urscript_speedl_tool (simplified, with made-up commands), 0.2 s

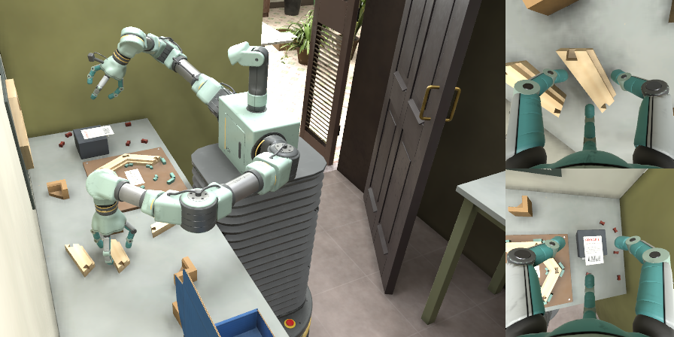R -528 733 1595, -59 81 -2, 5 6 100, 83, tips 0 -49 147, 43 25 146, -43 24 146. L -365 980 1031, 0 100 0, 84 0 54, 73, tips 0 44 147, 39 -22 147, -39 -22 147. Base. Camera 1013, 3 55 84, 100 -5 0

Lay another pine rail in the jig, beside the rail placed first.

right: speedl(in_tool([0.001, -0.002, 0.000, 0.00, 0.00, 0.00]), a=5)
right: rq_move(106)
right: set_thumb([0.000, 0.000, 0.000])
right: set_index([0.000, 0.000, 0.000])
right: set_middle([0.000, 0.000, 0.000])
left: speedl(in_tool([0.001, 0.000, 0.051, 0.00, 0.00, 0.00]), a=5)
left: rq_move(140)
left: set_thumb([0.000, -0.015, 0.000])
left: set_index([-0.011, 0.009, 0.000])
left: set_middle([0.011, 0.011, 0.000])
set_base([0.000, 0.000, 0.00])
